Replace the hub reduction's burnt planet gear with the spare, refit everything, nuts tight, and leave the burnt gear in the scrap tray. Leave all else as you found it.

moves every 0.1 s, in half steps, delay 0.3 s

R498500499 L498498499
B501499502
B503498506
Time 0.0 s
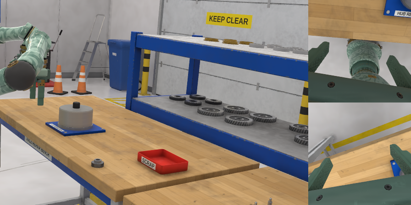C511 R393591664501600500453501588110e398555596 L361587751500600499548499412110e301546790

R500498500 L500500500 B507497512
B510495518
B513493523
B515492527
B518491531
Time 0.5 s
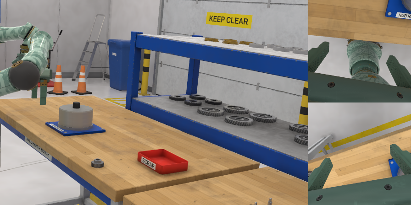C511 R397591670501600500449501586110e403555600 L361587755500600499551499414110e299546791

B520489535
B521489538
B521489539
B522489539
B521489538
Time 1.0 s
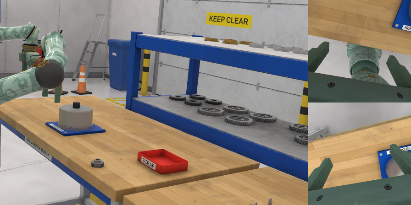C511 R406591684501600500440501580110e421555617 L361587765500600499561499421110e294546794

B521489536
B520490534
B517491531
B515492528
B512493523
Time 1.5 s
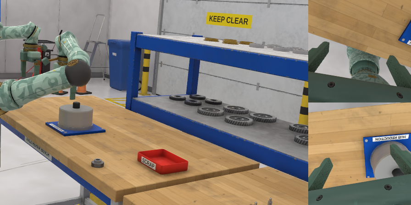C511 R414591703501600500429501570110e439555639 L358587776500600499572499430110e288546796

B509495517
B506497511
B503498505
hold
hold
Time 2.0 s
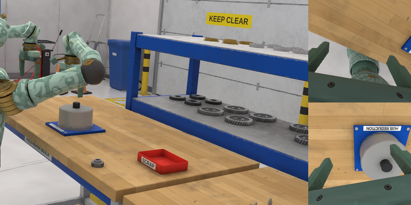C511 R417591714501600500423501564110e447555652 L355587783500600499577499436110e284546796

hold
hold
E496500
E477500
E446500
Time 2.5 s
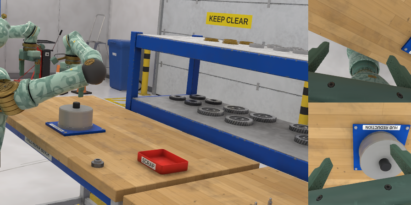C511 R417591714501600500423501564110e447555652 L355587783500600499577499436110e285546796

E413500
E388500
E378500
E386500
E410500
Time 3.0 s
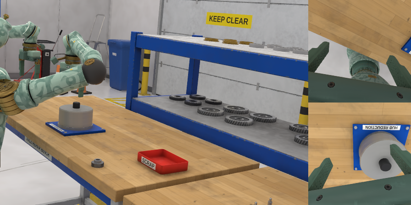C511 R417591714501600500423501564110e447555652 L355587783500600499577499436110e285546796

E445500
hold
hold
hold
hold
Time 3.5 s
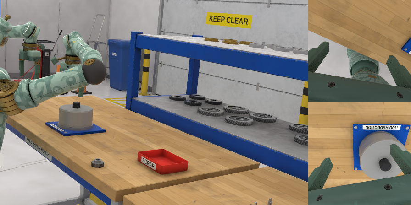C511 R417591714501600500423501564110e447555652 L355587783500600499577499436110e285546796

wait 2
R499502508500550500500 L484498518
R500506518500598500500 L465498540502500500500e464504502
R499510528500612500500 L452500557e450504501
R500514536500614500460 L444500566e445512502
R503518545500616500460 L440500574e445518502
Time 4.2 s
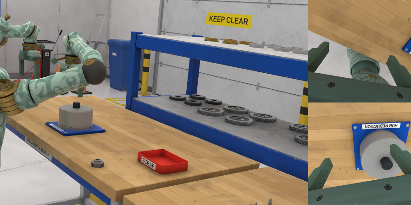C511 R417591715500600500443500582110e447556654 L353587786500600500577500436110e280547797

R502520553500616500467 L437500578
R502520553500616500500 L439498576
R503518551500616500500 L442498570
R501516542500616500500 L449498559500500502500
R502516536500616500500 L461500548
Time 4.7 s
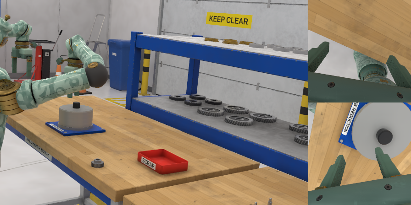C511 R418596727500600499547501588056e448561667 L337587806500600500577500436110e266552797

R501512526500616498500e499532532 L479500526
R500508518500608498500
R501502508500566500500
R500500502500524500500
L498498498
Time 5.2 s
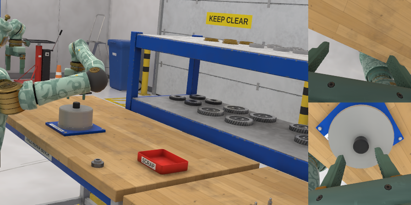C511 R419600738500600500600500498056e447569676 L327588818500600500577500436110e261555797

hold
R500498498
hold
L500498498
L500496498
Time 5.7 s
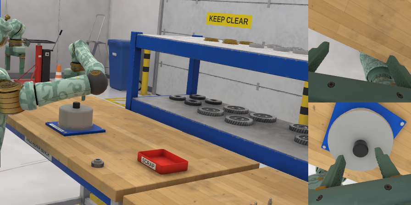C511 R419600739500600500598500478056e447569677 L327587818500600500577500436110e261555797

hold
hold
hold
R500518500
R502536502
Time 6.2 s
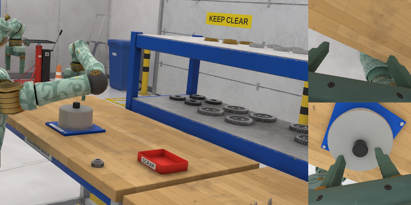C511 R419600739500600500598500478056e447569677 L328587818500600500577500436110e261555797

R504536502 L500500498
R502526500
R500512500
hold
hold
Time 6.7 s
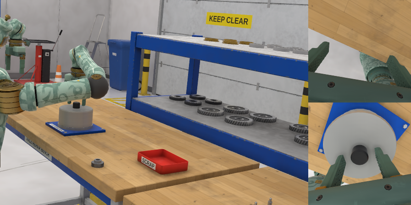C511 R419607739500600500598500479056e448574677 L328587818500600500577500436110e261555797

R498500498500500500460
R498500498500500500460
R500498498500500500460
R500498500
hold
R498500500500500500469
R498496498
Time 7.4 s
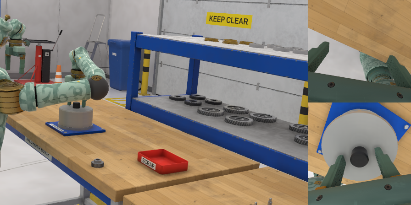C511 R419608739500600500598500478031e448574677 L328587818500600500577500436110e261555797

R498474500
R498448500
R498418498
R498396500
R491390505
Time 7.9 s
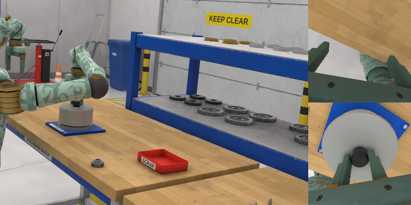C511 R419601739499600499598500479031e447570677 L328587818500600500577500436110e261555797

R479404512
R454438531
R432474549
R423510556e466516573
R421534556e468534575
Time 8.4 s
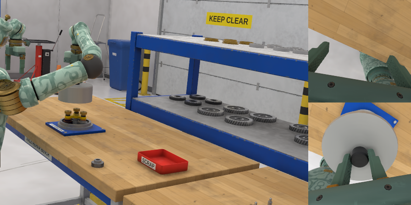C511 R415579743499600499598500478031e439552682 L328587818500600500577500436110e261555797

R424550554e466538569
R426558552
R433562547
R435568543
R444570538
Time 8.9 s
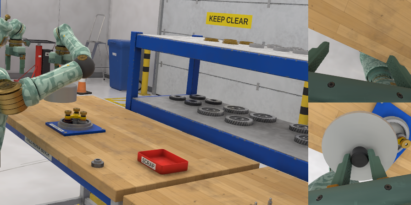C511 R394588759500600500598500478031e429560701 L328587818500600500577500436110e261554797

R452568533
R465560522
R478552514
R489538505
R496524500
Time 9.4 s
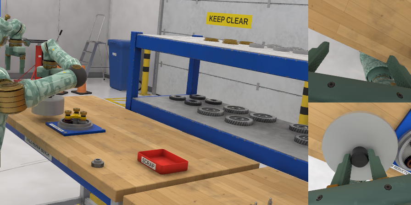C511 R380607769500600500598500478031e421572713 L328587818500600500577500436110e261554797

R498508498
R500500498
hold
hold
R500504498500500500525
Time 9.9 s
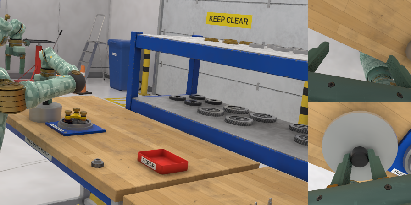C511 R379613770500600500598500478031e420576714 L327587818500600500577500436110e261554797

hold
hold
hold
R498486498
R500466498
R505446494500522500500e496472500
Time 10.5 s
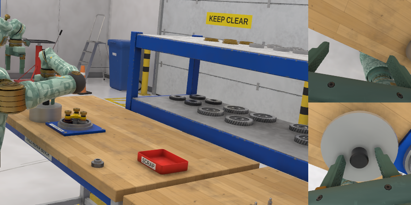C511 R379614770500600500598500478056e421577714 L328587818500600500577500436110e261554797

R515432488500562500500e501464494
R531436477498590500500e517460478
R548448463498604500500e534466463
R560470452498604498500e547480453
R568488449498606498500e554498448
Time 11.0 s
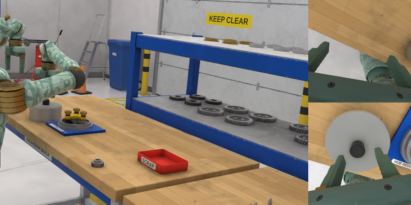C511 R382602768499600500586501449056e422568711 L327587818500600500577500436110e261554797

R568502449498606500523e554506444
R568510447498608500500e553510441
R568516447498608500500e551516437
R566522449498606500500e545520441
R564524453498606500500e539522442
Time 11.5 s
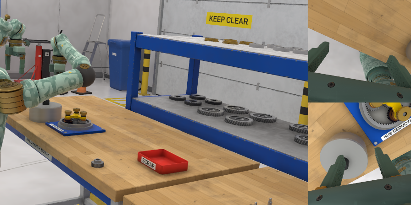C511 R399597755500600501502501400074e436568696 L328587818500600500577500436110e261555797

R557524456498606500500e532518445
R546520463498606500500e525518454
R533516471498608500500e517526472
R520508484498582498500
R507504493498538500500
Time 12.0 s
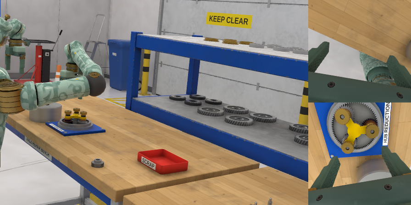C511 R416603742500600501416500446079e447574680 L328587818500600500577500436110e261555797

hold
hold
hold
hold
hold
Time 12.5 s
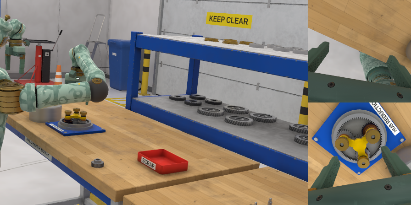C511 R419605739500600500400500491079e448577678 L328587818500600500577500436110e261555797

R498498500
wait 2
R500498498
hold
R497498506500502498500
R496494520
R496504534500504500461
R495522542500506500500
R496536534
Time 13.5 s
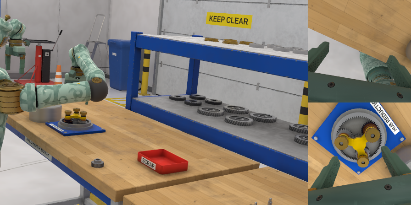C511 R419604742501600500400501492079e447576680 L328587818500600500577500436110e261555797

R496540518502504500500
R497534508502504500500
R500526502
R500514500
hold
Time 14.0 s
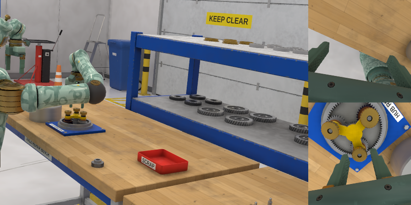C511 R418614749500600500400500496040e445582686 L328587818500600500577500436110e261555797

R498500498500502500500
hold
R500498498500500500500
R500498498500500500460
hold
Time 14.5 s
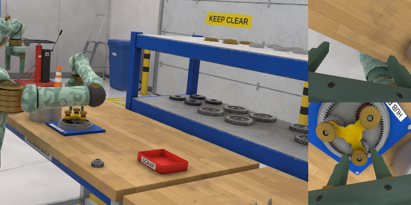C511 R418615749500600500400500497040e445583686 L328587818500600500577500436110e261555797

hold
hold
R498498500500472500500
R498498500500424500500
R498498500502394500500
R498498498502386500500
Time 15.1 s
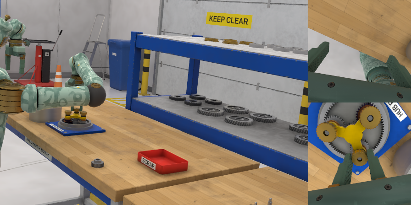C511 R418615749500600500401500488028e445583686 L328587818500600500577500436110e261555797

R498498498500382500500
R498498498500382500500
R498498498500384500500
R498498498502384500500
R496498498502384500500
